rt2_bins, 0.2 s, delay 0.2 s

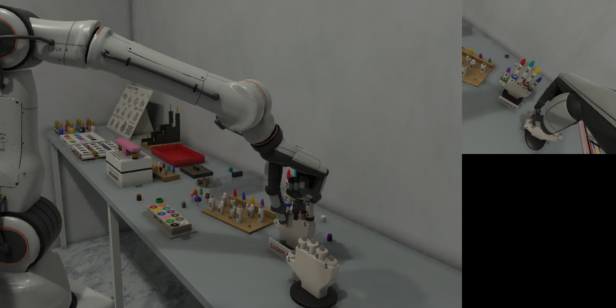R 439 -390 154, 3 -1 -100, 89 -46 4, 3, tips 21 49 176, 23 82 178, 9 64 89, -15 60 80, -31 59 72. Base. Camera -328 -705 508, 82 50 -26, 53 -85 2

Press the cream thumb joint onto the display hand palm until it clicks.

0 127 126 119 128 128 128 255 128 128 128 128 128 128 128 128 128 128 128 128 128 128 128 128 128 128
